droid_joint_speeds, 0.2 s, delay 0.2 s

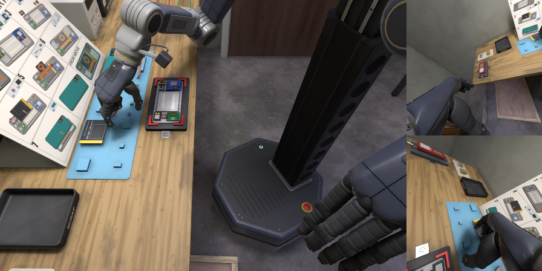R joints 27 32 -50 101 19 -85 14, 516 -98 907, -1 1 -100, 96 29 0, 43, tips 15 7 125, 15 87 126, 6 44 74, -10 41 66, -22 39 60. L joints -95 -67 145 125 79 -114 19, 334 359 1116, 0 0 -100, -100 0 0, 96, tips 15 12 123, 21 -106 124, 4 -106 125, -13 -107 122, -28 -104 102. Torso joints 588. Base. Camera 536 389 1420, -26 -53 -81, -89 45 -1

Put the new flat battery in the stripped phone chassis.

[-0.56, 0.34, 0.23, -0.74, -0.61, -0.22, 1.26, 0.56, -0.002, -0.038, 0.001, -0.001, 0.034, 0.000, 0.000, -0.005, 0.008, 0.000, -0.005, 0.002, -0.001, 0.000, 0.008, 0.00, 0.00, 0.01, 0.01, 0.01, 0.00, 0.00, 0.00, 0.000, 0.000, 0.000, 0.000, 0.000, 0.000, 0.000, 0.000, 0.000, 0.000, 0.000, 0.000, 0.000, 0.000, 0.000, 0.000, 0.000, 0.000, 0.00]
